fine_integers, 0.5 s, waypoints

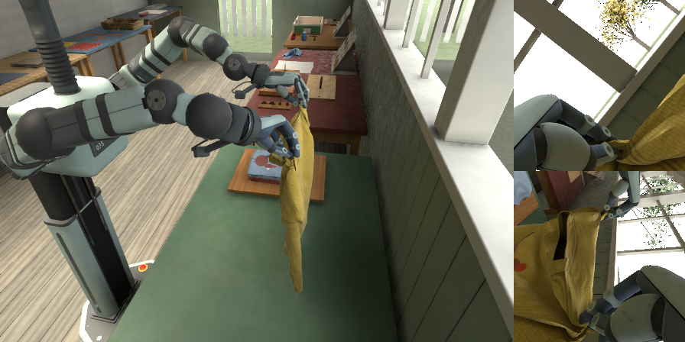R 700 -188 1273, 57 9 -82, 18 95 24, 0, tips 8 42 102, 18 38 104, 5 48 108, -11 38 103. L 702 80 1267, 59 0 -81, -81 4 -59, 0, tips 13 -36 105, 18 -45 106, 5 -42 106, -11 -38 102. Base. Camera 765 -716 1610, -19 80 -58, 98 22 -2
69998,-18845,127293,3291,25233,2314,0,826,4166,10209,1764,3828,10412,472,4756,10799,-1064,3783,10265,70183,7959,126723,-18214,18915,-5974,0,1279,-3584,10455,1823,-4481,10629,503,-4243,10577,-1055,-3793,10209,0,0,0

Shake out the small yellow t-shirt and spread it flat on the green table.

75215,-18849,124083,3695,23392,2403,8,1719,7055,8312,1513,1990,9376,403,3010,9835,-1061,3769,10259,75090,7869,123448,-17682,17852,-7080,7,1861,-7202,8119,1540,-1995,9340,392,-3112,9925,-1055,-3788,10210,4,1,0
